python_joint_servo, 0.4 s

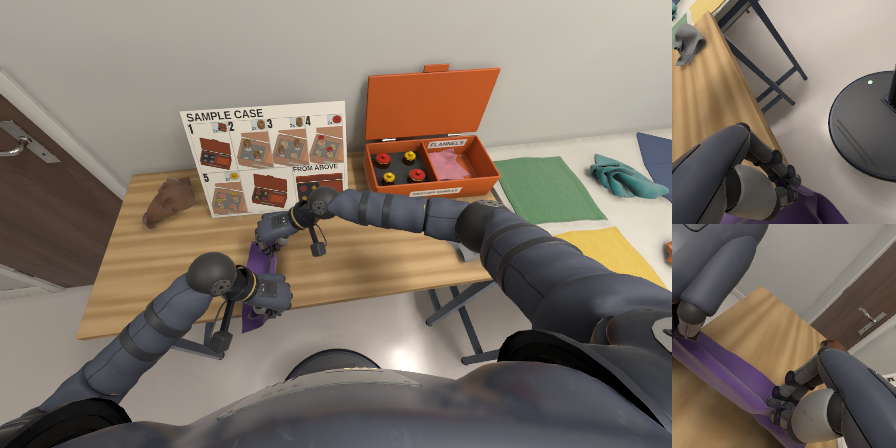R joints 51 17 -83 82 87 -35 -43, 448 119 903, 1 26 -97, 1 97 26, 0, tips 15 39 124, 25 49 125, 6 49 126, -10 43 56, -22 42 51. L joints 5 35 -40 127 44 -87 -36, 288 119 903, 0 26 -97, 0 97 26, 0, tips 13 -38 125, 24 -46 124, 6 -49 126, -10 -43 56, -22 -41 51. Torso joints 830. Base. Head -8 58. Camera 118 -9 1527, 52 -7 -85, -14 -99 0
right.servo_j([0.891, 0.298, -1.449, 1.429, 1.515, -0.612, -0.759])
right.gripper.move(0.000)
right.move_thumb(0.015, 0.039, 0.124)
right.move_index(0.025, 0.049, 0.125)
right.move_middle(0.006, 0.049, 0.126)
right.move_ring(-0.010, 0.043, 0.056)
right.move_little(-0.022, 0.042, 0.051)
left.servo_j([0.092, 0.615, -0.704, 2.225, 0.768, -1.519, -0.631])
left.gripper.move(0.000)
left.move_thumb(0.013, -0.038, 0.125)
left.move_index(0.024, -0.046, 0.124)
left.move_middle(0.006, -0.049, 0.126)
left.move_ring(-0.010, -0.043, 0.056)
left.move_little(-0.022, -0.041, 0.051)
torso.move(0.830)
base.move(0.000, 0.000, 0.000)
head.move(-0.138, 1.013)

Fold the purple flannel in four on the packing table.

right.servo_j([0.846, 0.349, -1.404, 1.434, 1.603, -0.609, -0.892])
right.move_thumb(0.020, 0.074, 0.106)
right.move_index(0.018, 0.033, 0.117)
right.move_middle(0.004, 0.030, 0.114)
right.move_ring(-0.010, 0.043, 0.055)
left.servo_j([0.125, 0.535, -0.758, 2.188, 0.691, -1.578, -0.601])
left.move_thumb(0.021, -0.081, 0.099)
left.move_index(0.016, -0.028, 0.114)
left.move_middle(0.003, -0.027, 0.112)
left.move_ring(-0.010, -0.044, 0.056)
left.move_little(-0.021, -0.041, 0.051)
torso.move(0.829)
